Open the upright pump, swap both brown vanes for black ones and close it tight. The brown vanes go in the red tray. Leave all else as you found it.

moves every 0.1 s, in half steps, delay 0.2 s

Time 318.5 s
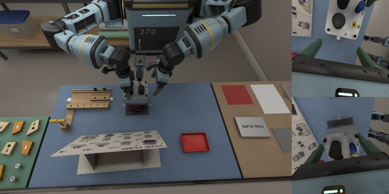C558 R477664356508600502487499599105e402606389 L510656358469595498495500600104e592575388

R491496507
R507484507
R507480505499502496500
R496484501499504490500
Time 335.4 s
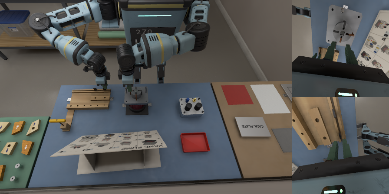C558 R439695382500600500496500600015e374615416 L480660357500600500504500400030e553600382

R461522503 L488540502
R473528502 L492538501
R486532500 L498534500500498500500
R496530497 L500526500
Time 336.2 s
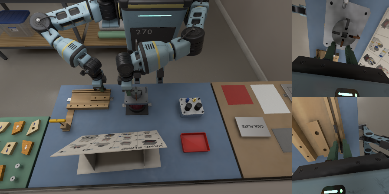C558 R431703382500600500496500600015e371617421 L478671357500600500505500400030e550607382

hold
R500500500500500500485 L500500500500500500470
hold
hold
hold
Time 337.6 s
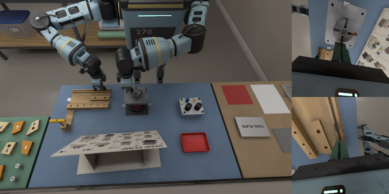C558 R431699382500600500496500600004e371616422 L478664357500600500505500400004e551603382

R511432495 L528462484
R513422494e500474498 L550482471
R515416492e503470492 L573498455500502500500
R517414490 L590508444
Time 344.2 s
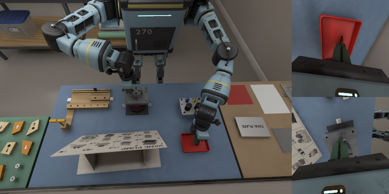C558 R479671357500600500496500600004e406605382 L569702297499594465498465406004e597628384

R500510498
R500506498
hold
hold
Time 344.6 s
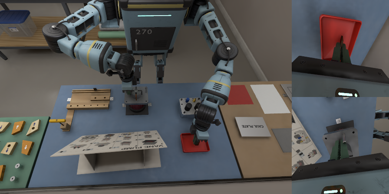C558 R479674357500600500496500600004e407606382 L569702297499594465498465406004e597628384

L500502498500500500500
hold
hold
hold
hold
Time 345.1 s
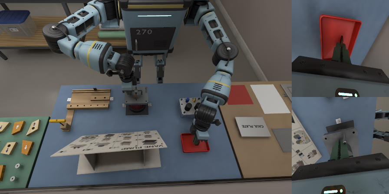C558 R479674357500600500496500600004e407606382 L569702297499594465498465406004e597628384

R500502500500500500511 L500502500500500500511
hold
hold
R500500500
R500498500 L500498502
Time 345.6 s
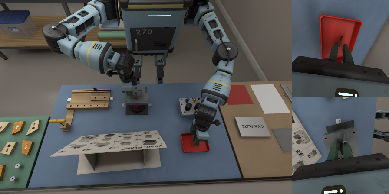C558 R479674357500600500496500600015e407606382 L569702297499594465498465406015e597628384

R500486500 L501486508
R502472500 L502470514502502498500
R502458500 L499450522504504499500
R498454502 L491436525506506501500
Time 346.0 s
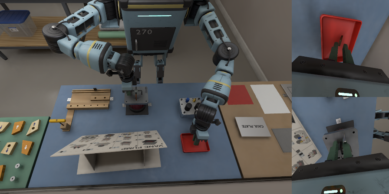C558 R479673357500600500496500600015e407606382 L569701297499594465498465406015e598627384

R489456505 L476414527514518500500
R476466511 L464398529525528497500
R457478518 L454388530529534494500
R438486528 L449386533529538494500
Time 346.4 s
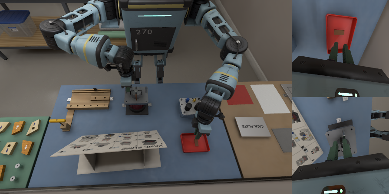C558 R478663358500600500496500600015e404601384 L566684303497596473488472405015e603616384

R422490536e432494553 L440390538527542492500
R412486540 L431400545523546491500
R407486544 L412430553517550492500
R405490544 L399458559513554494500
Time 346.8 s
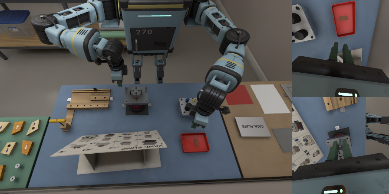C558 R466659363500600500496500600015e394600392 L556663309497600491464490407015e595606382

R403498543 L390484564507554495500
R406510542 L386500563502554498500
R416528539 L388508564502552500500
R429546535 L386508563502552502500
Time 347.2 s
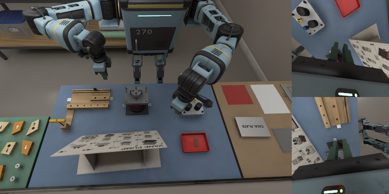C558 R446657372500600500496500600015e378603410 L535652322501600500431501428015e585601380

R444566525 L387508561500554502500
R459582517 L389508562500554500500
R470592512 L395508558502550500500
R476594511 L404510554502544500500
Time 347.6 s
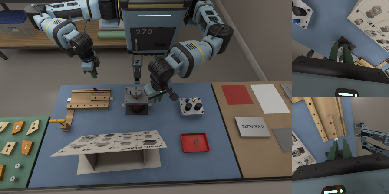C558 R430666379500600500496500600015e369609427 L511654335500600500408500460015e574601379

R483584508 L430522539500532502500
R489570505500500500500e500508498 L454534526500522502500
R498550502 L480540511
R500532498 L495536503
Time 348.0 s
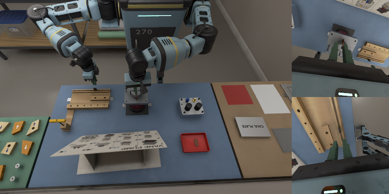C558 R424686382500600500496500600015e367613431 L491657346501600500400501491015e560603380

R500518500 L502524498500500500500
L500510498
hold
R500500500
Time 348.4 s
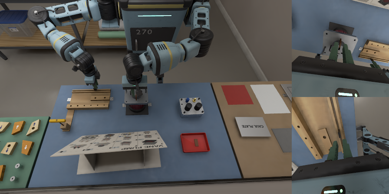C558 R424694382500600500496500600015e368614429 L489664348500600501400500496015e558607380

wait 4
R500500502
hold
hold
hold
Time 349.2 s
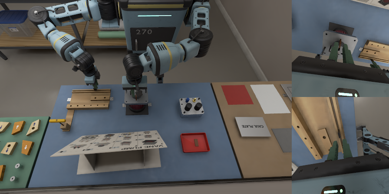C558 R424694382500600500496500600015e368614429 L488664348500600500400500496015e558607380

R500514500 L500510498500500500515
R500526500 L501520496500498500500
R500532500 L501526496
R500532498 L500526498
R500528500 L500522500e500504500
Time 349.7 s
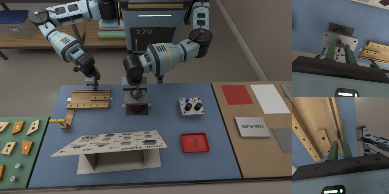C558 R424697382500600500496500600015e368615429 L489666347501600500400501495030e558608380

R500524500 L500518500
R500514500 L500510502
hold
R500502500 L500502500
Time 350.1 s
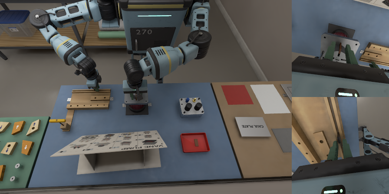C558 R424703382500600500496500600015e369617427 L489671347501600500400501495030e558610380

hold
R500500500
hold
R500498500500500500485 L500498500500500500470
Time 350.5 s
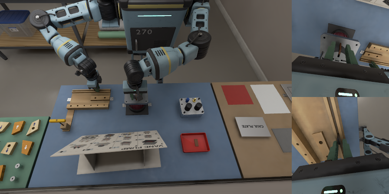C558 R424704382500600500496500600015e369617427 L489672347500600500400500495030e558610380

R500500500
hold
hold
hold
hold
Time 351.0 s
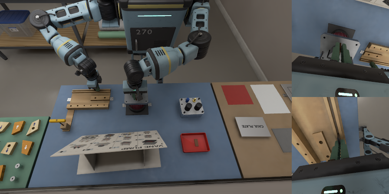C558 R424703382500600500496500600004e369617427 L488671347500600500400500495004e558610380

R500498500 L500498500
R500486500 L500482500
R500470500 L500462500
R504456499500506500500 L500450500
R508446497500514500500 L500446500
